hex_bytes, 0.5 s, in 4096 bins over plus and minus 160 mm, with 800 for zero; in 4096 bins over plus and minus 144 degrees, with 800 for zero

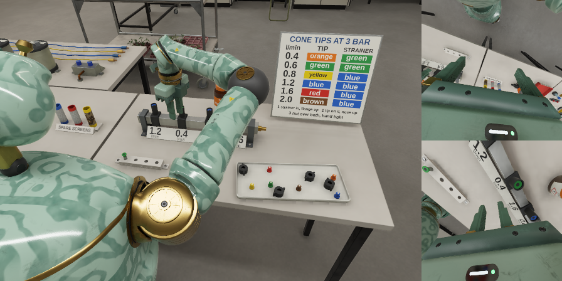R -133 529 738, 0 100 0, 54 0 84, 27. L -482 303 513, 0 100 1, -100 0 5, 110. Base. Camera 674, -2 66 75, 100 4 0

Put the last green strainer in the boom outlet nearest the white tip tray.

BA62699658067F9800C16800800800800800800000800800800
